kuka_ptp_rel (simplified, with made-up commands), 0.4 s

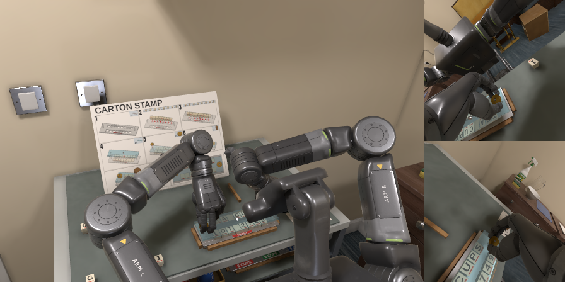R joints 156 16 -114 106 118 -108 158, 452 -121 57, 1 -2 -100, 11 -99 2, 14, tips 14 31 123, 24 58 125, 6 64 126, -10 43 56, -22 42 51. L joints 127 21 -89 82 143 -115 -107, 449 83 58, -2 0 -100, 100 -1 -2, 16, tips 17 -32 124, 24 -62 125, 5 -63 125, -10 -43 56, -22 -42 51. Torso joints 93. Base. Camera -158 330 723, 78 -34 -52, -38 -93 4

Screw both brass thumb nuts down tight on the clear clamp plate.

R: PTP_REL {A1 0.37, A2 2.42, A3 2.00, A4 4.00, A5 -3.66, A6 1.26, A7 -5.81}
R: GRIP(15.5)
R: SET_thumb({thumb_x -2.8, thumb_y -21.8, thumb_z 7.0})
R: SET_index({index_x 1.7, index_y 6.8, index_z 2.2})
R: SET_middle({middle_x 0.7, middle_y 16.1, middle_z 6.2})
L: PTP_REL {A1 0.20, A2 2.27, A3 -0.14, A4 1.45, A5 1.21, A6 4.54, A7 6.71}
L: GRIP(16.8)
L: SET_thumb({thumb_x 4.7, thumb_y 21.7, thumb_z 7.6})
L: SET_index({index_x 1.8, index_y -10.6, index_z 3.0})
L: SET_middle({middle_x 0.0, middle_y -11.4, middle_z 4.3})
